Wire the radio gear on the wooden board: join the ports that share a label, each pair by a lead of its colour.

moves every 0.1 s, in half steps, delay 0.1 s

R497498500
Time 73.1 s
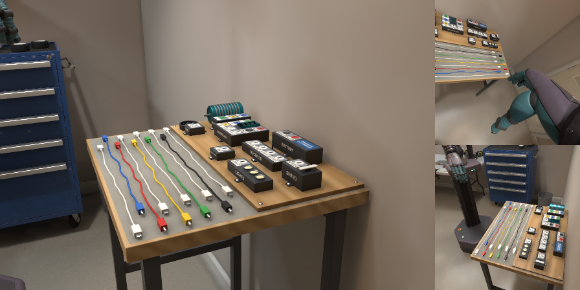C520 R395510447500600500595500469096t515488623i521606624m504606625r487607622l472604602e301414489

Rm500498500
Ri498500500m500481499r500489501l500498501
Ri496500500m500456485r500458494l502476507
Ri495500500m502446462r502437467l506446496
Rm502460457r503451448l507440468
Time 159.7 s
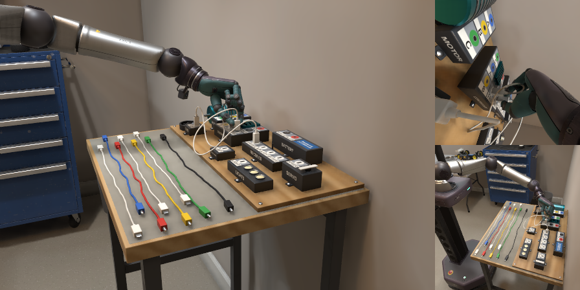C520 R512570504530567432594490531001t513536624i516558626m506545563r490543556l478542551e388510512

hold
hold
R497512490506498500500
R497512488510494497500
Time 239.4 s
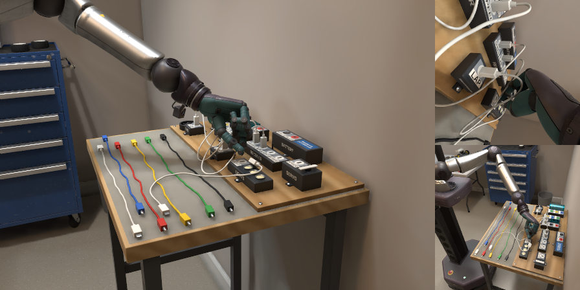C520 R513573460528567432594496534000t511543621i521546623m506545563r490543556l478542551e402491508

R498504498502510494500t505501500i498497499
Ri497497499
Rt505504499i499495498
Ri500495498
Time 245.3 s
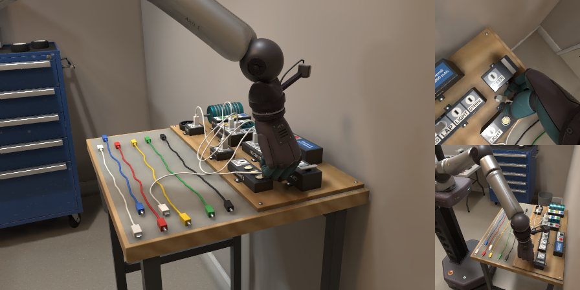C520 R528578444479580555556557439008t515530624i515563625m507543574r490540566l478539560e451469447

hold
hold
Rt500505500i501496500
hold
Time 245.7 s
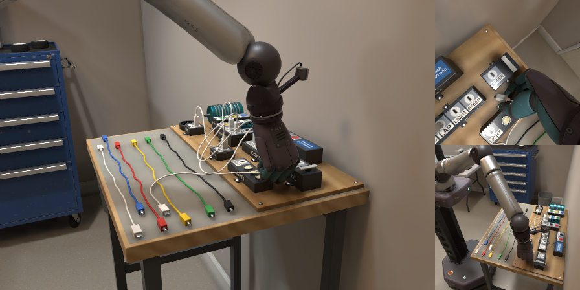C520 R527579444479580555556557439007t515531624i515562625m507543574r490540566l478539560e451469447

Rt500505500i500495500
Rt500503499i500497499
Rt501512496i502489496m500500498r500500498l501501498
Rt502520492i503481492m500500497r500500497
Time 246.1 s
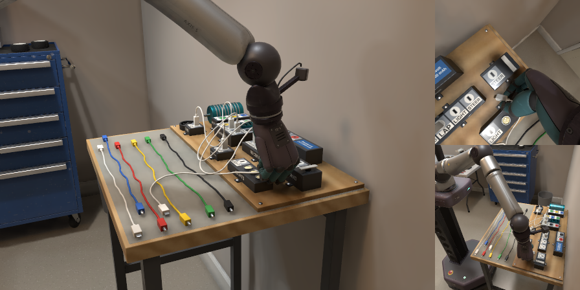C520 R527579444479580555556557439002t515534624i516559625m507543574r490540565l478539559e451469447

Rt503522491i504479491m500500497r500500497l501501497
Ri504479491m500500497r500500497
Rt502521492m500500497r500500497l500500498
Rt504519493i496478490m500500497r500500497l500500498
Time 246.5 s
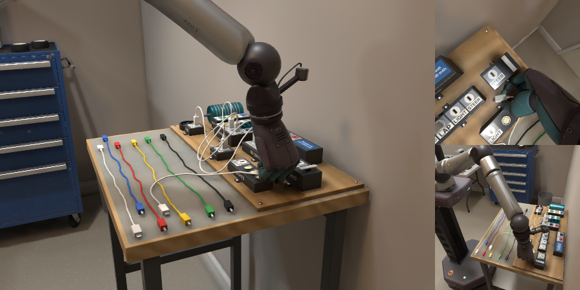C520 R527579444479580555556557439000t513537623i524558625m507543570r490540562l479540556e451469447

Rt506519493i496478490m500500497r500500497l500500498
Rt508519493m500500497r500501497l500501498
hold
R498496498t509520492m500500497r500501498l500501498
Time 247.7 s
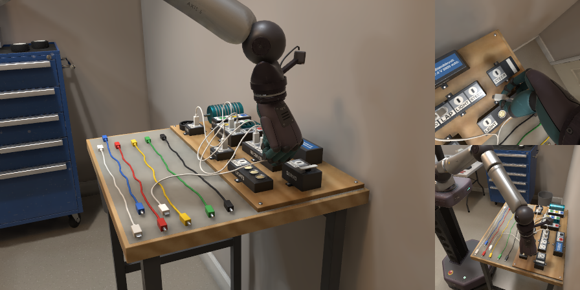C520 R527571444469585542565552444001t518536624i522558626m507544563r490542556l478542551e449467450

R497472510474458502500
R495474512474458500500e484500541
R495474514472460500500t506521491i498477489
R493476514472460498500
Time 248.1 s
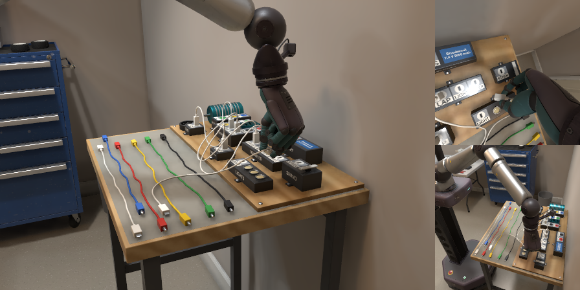C520 R526567445461590521577545454001t518536624i522558626m507544563r490542556l478542551e447466455

R491478517472460498500
R491478517474460496500i501479491
R489480517472460494500
R489482517472460494500t498521492
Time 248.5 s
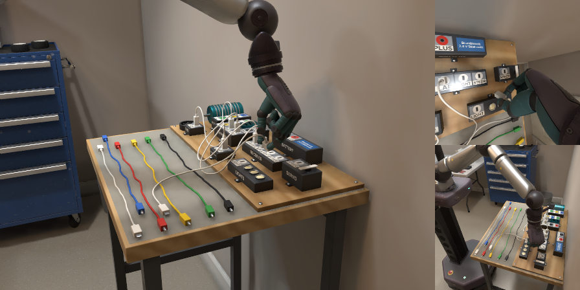C520 R525564447460592498586537466000t524536624i518558625m507544563r490543556l478542551e443465463

R487484519471460492500
R485484519471460492500
R483486521473460490500
R483486521473462490500t498520492
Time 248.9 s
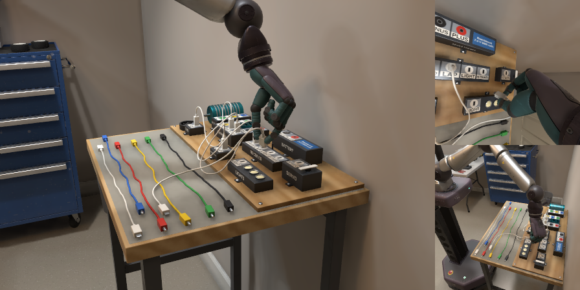C520 R523561449467591475594529481001t523536624i518558625m507544563r490543556l478542551e437463470

R481490521473462488500
R481490523473462486500
R479494523473462484500
R479496523473462484500t498520492i502478490
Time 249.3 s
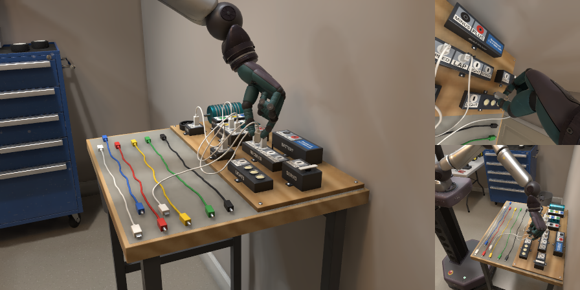C520 R521560452481587455598520498001t522536624i518559626m507544563r490543556l478542551e430461478

R477502521473464482500
R477508521475464482500
R477516521475464480500t498520493i504479491
R479522519477464477500
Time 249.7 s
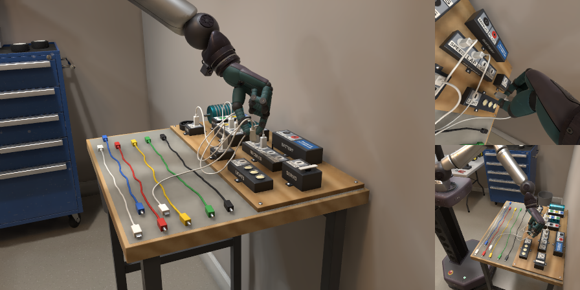C520 R519560456500581441598511516001t521536624i516558625m507544563r490543556l478542551e421463488

R481528517477464477500t497520492
R483534513479464477500
R487538511483472481500
R490540507
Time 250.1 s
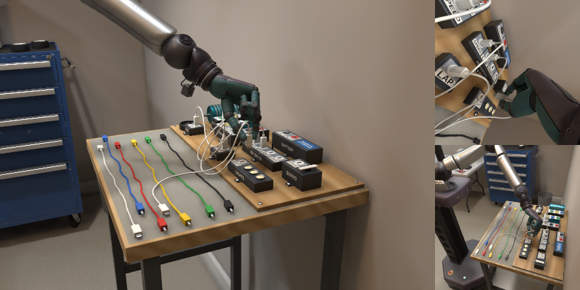C520 R517564459522571433594503534001t517535624i516558625m507544563r490543556l478542551e411473500

R494530504
hold
hold
hold
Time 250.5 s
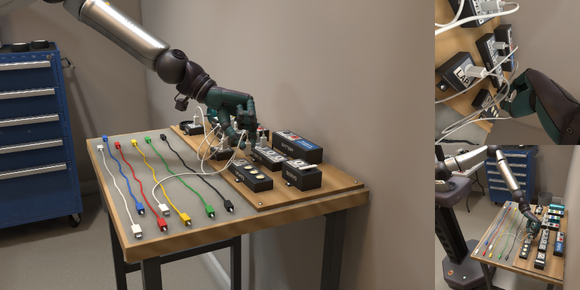C520 R516569460528568432592500539001t516535624i516558625m507544563r490543556l478542551e406484505

hold
hold
hold
R500498496
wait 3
R494502494502500500500
R487504491504500500500
R483506487
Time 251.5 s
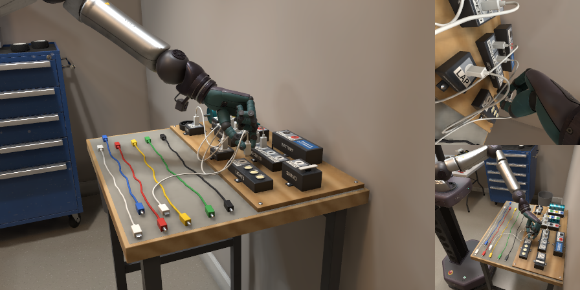C520 R516569459528568432592500539001t516535624i516558625m507544563r490543556l478542551e406484505

R483504489504500500500
R489504491
hold
R498500496
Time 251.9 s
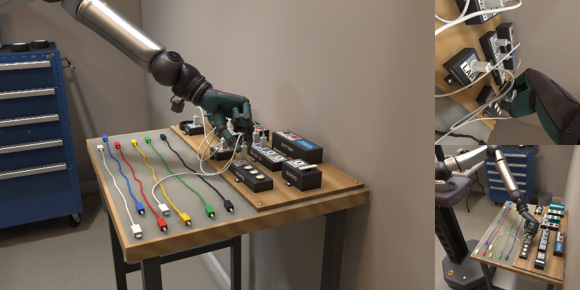C520 R514570458528569434592499539001t516535624i516558625m507544563r490543556l478542551e406483505

hold
hold
R500500498502500502500
R500504498
R500506498
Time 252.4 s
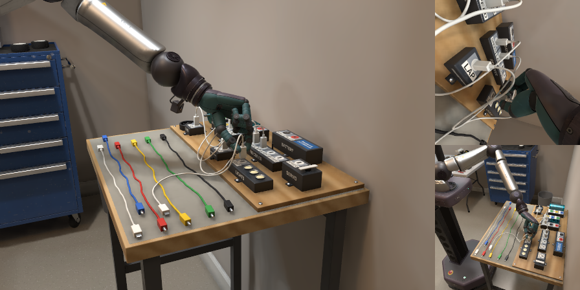C520 R513570458528570434592499539001t516535624i516558625m507544563r490543556l478542551e406483505

R498506498
hold
Ri503478490
hold
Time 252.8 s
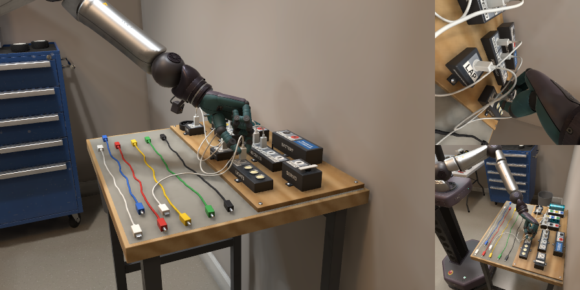C520 R513571458528570434592500539001t516535624i517558625m507544563r490543556l478542551e407483505

hold
Rt505521492i495481491
R500498496
hold
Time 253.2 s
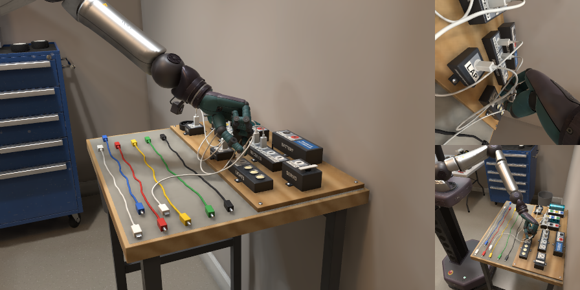C520 R513572458528570434592500539000t508539622i526553624m507544563r490543556l478542551e407483505

Ri492486493
hold
Rt512511497i494484493
Rt516512497i500481492
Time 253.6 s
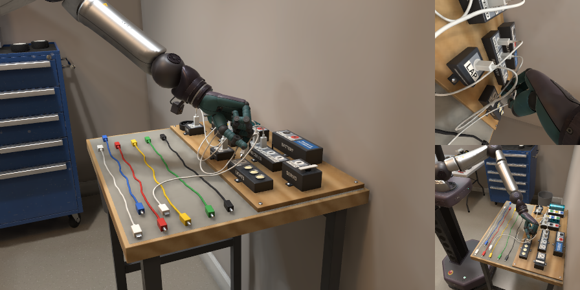C520 R513571458528570434592500539000t500546619i520554624m507544563r490543556l478542551e407483505

hold
Rt519518495i503484492
hold
hold
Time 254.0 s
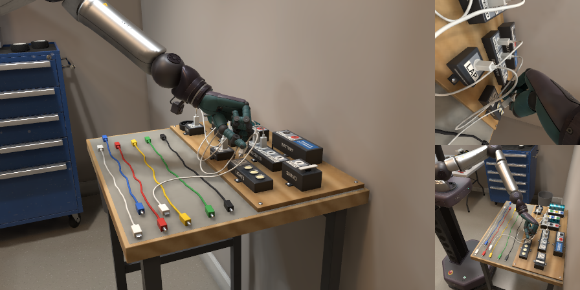C520 R513571458528570434592500539000t496543619i518548623m507544563r490543556l478542551e407483505

hold
hold
R500492498t520514497i501489495
R500488498t519511498i500491496
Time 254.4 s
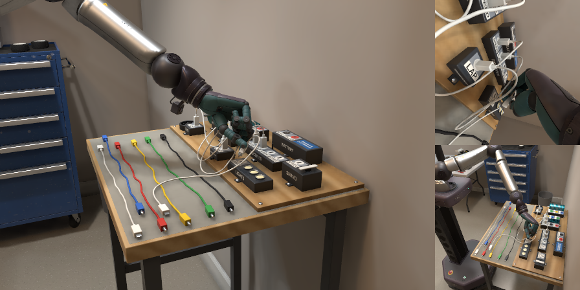C520 R513571458528570434592500539000t496544619i519547622m507544563r490543556l478542551e407483505

R500488498t520510499i501493497
R498492498t520510500i501494498
Rt520509500i501495498
Ri500495498
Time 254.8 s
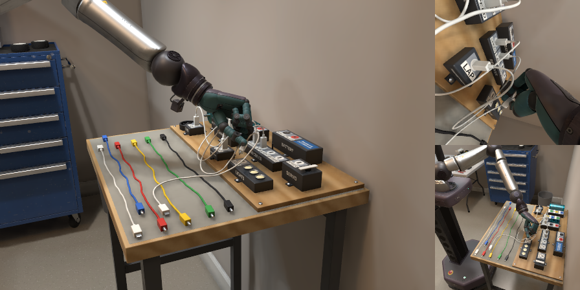C520 R513570458528570434592500539000t496543620i518547623m507544563r490543556l478542551e407482504

hold
Rt519509500
hold
hold
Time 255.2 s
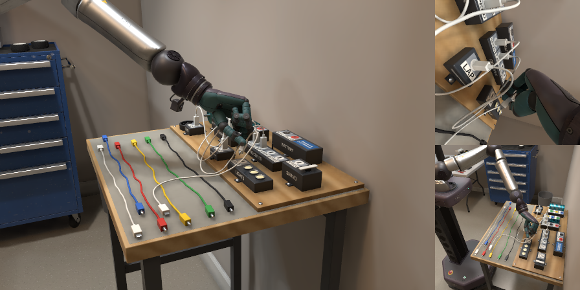C520 R513570458528570434592500539000t496542620i518548623m507544563r490543556l478542551e406482504

hold
hold
hold
hold
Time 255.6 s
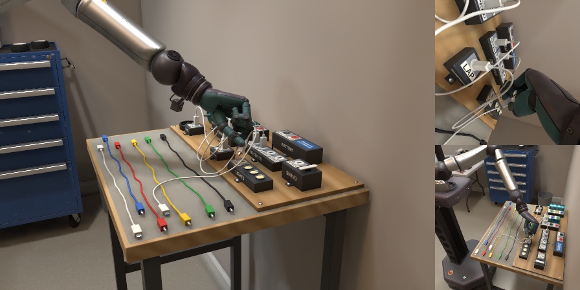C520 R513570458528570434592500539000t498540621i518550624m507544563r490543556l478542551e406482504

hold
hold
hold
hold
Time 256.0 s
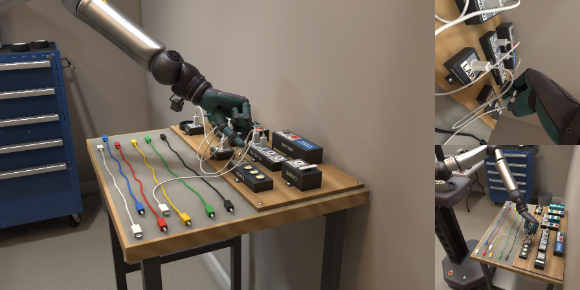C520 R513570458528570434592500539000t499539622i518551624m507544563r490543556l478542551e406482504

hold
hold
hold
hold
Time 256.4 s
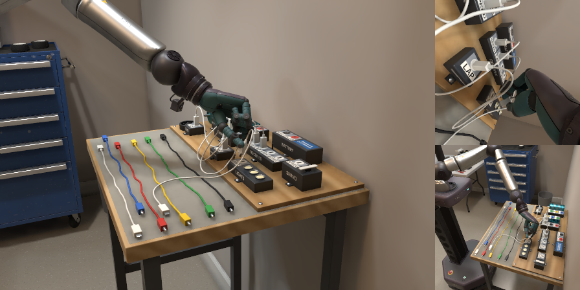C520 R513570458528570434592500539000t500538622i517552625m507544563r490543556l478542551e406482504

hold
Rt511511498i501492497
Rt504504500i500497499
Rt499500500i500501500
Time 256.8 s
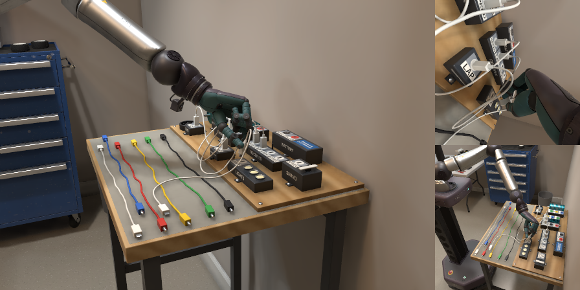C520 R513570458528570434592500539000t501537623i517553625m507544563r490543556l478542551e406482504

Rt500499500i500501500
hold
hold
hold
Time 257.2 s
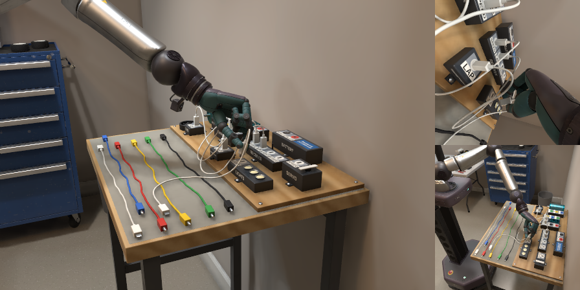C520 R513570458528570434592500539000t499535623i517555625m507544563r490543556l478542551e406482504

hold
Rt516508500i500497499m500499511r500498510l501497508
Rt516512498i500492497m500499509r500498508l501497507
Rt512517496i501487495m500500503r500500502l501499502
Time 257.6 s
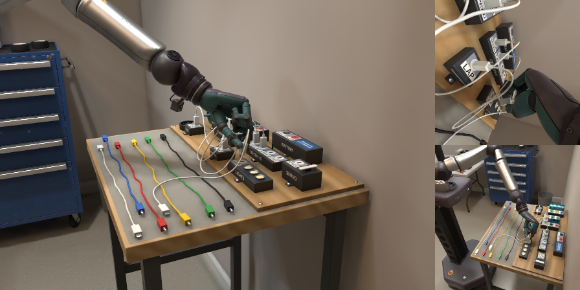C520 R513570458528570434592500539000t502534624i517555625m507544566r490541558l478541553e406482504

Rt505517495m500500497r500500497
Rt503517495r500500497
Rm500500497r500501497l500501498
hold
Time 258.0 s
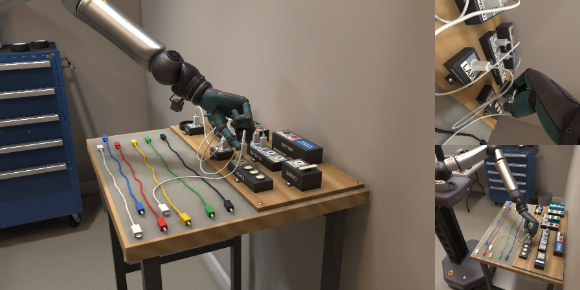C520 R513570458528570434592500539000t506535624i516556626m507543569r490541561l479540555e406482504

Rt506515496m500500497r500501497l500501498
hold
Rm500500497r500501498l500501498
hold
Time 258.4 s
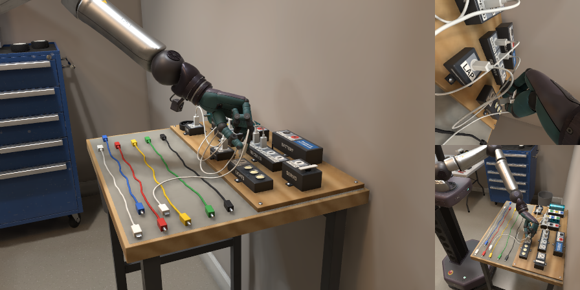C520 R513570458528570434592500539000t503536623i516555625m507543565r490542558l478541553e406482504

R498492496
R494480494m500501499r500501499
R484462493502500502500
R465444490508502505500
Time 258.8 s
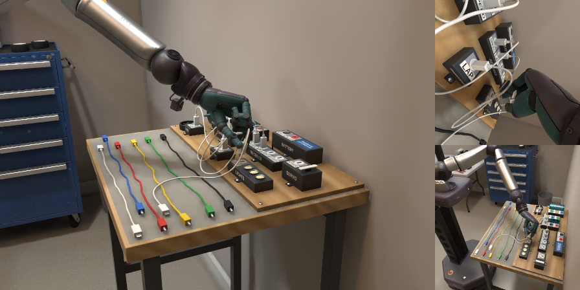C520 R513569458528570434592500539000t502536623i516554625m507544563r490543556l478542551e406481504

R443434485517506509500
R413438481527510514500
R391452483533512520500
R381470489537514522500
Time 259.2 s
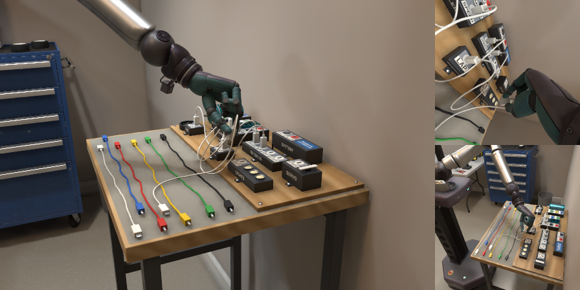C520 R505560456523576439593501537000t502536623i516554625m507545563r490543556l478542551e404464499

R382486499540514524500
R389496517539516522500
R400502530541516522500
R409506544541516522500
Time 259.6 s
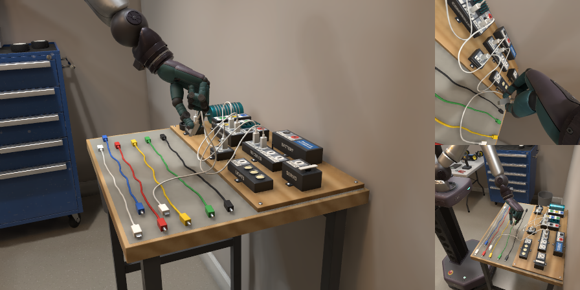C520 R486557457510589456595505530000t502536623i516554625m507545563r490543556l478542551e400442485

R417508551541516520500
R423508557541518520500
R430510560543518517500
R436510564543518517500
